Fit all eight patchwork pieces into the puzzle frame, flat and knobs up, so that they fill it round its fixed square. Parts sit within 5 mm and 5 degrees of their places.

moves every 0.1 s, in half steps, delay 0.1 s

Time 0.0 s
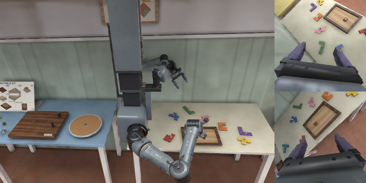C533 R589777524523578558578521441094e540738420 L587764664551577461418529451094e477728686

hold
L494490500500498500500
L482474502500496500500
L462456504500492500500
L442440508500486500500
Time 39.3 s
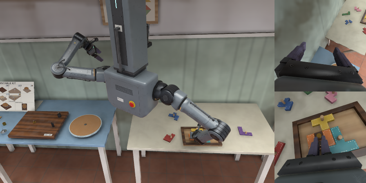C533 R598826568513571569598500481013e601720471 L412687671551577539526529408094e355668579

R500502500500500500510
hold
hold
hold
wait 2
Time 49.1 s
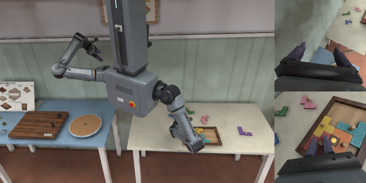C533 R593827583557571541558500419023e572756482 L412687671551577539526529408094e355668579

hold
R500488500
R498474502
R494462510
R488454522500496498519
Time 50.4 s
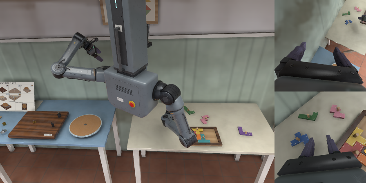C533 R577814615553566554572500430042e566765502 L412687671551577539526529408094e355668579

R459504590504486498500e511500576
R459512582504486498500e493504564
R465518566504488498500
R472522550502490498500
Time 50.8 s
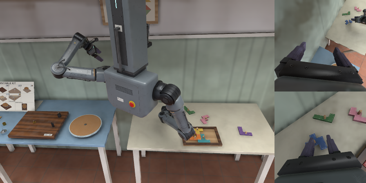C533 R568816634548563561579500438042e567766519 L412687671551577539526529408094e355668579

R482522532
R488518520502496500500
R494512510
hold
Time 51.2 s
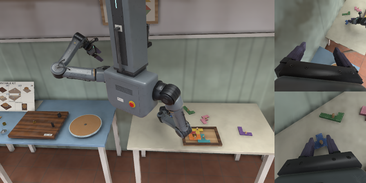C533 R565820641546561564581500441042e563767525 L412687671551577539526529408094e355668579

R500500502
hold
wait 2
R504512504500500500494
R508524510
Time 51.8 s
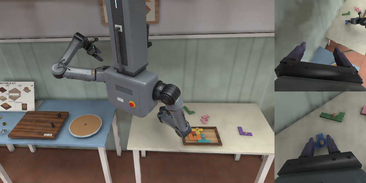C533 R564821641546561564581500442042e563767526 L412687671551577539526529408094e355668579

R510528512
R508528510
R504524506
R502516504
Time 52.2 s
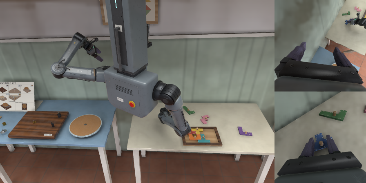C533 R566827643546561564581500441042e562768528 L412687671551577539526529408094e355668579

R502508500
hold
hold
R500500500500500500464
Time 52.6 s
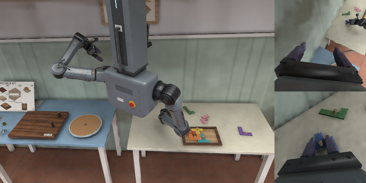C533 R567829644546561564581500442036e561768529 L412687671551577539526529408094e355668579

hold
hold
hold
hold
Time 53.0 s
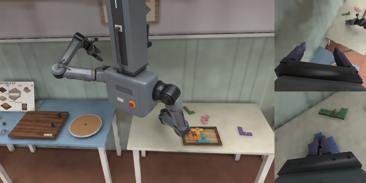C533 R567829644546561564581500442013e561768529 L412687671551577539526529408094e355668579

hold
R500486500
R502472498
R512456488500498500500
R524448474500494500500
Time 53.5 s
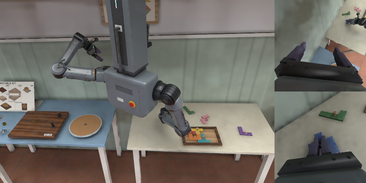C533 R567824643546561564581500442013e562767528 L412687671551577539526529408094e355668579

R542454456500492500500
R554466444500490500500
R561482434500488500500
R565494429500488500500e555462408
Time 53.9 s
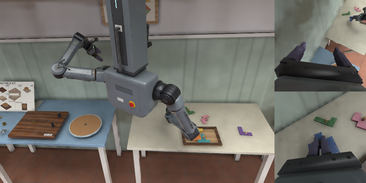C533 R577815633542562567585500447013e574764515 L412687671551577539526529408094e355668579

R567498427500486500500e551454412
R567500427500486500500
R567500427500488500500
R567500427500488500500
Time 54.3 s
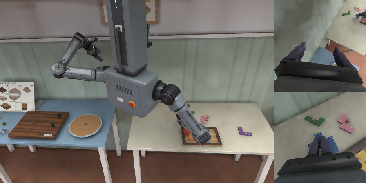C533 R592815616535562571590500456013e586754496 L412687671551577539526529408094e355668579

R567500427500486500500
R567500427500486500500
R567500427500488500500
R565502427500488500500
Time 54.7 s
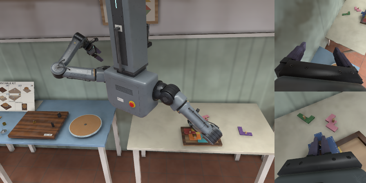C533 R607815600528562574594500465013e596738483 L412687671551577539526529408094e355668579

R561500434500488500500
R554500442500490500500
R542506456500492500500
R530514468500494500500
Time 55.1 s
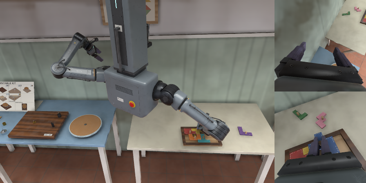C533 R619815586522562576596500473013e602724476 L412687671551577539526529408094e355668579

R518518480
R512522486500498500500
R506520494
R502514498
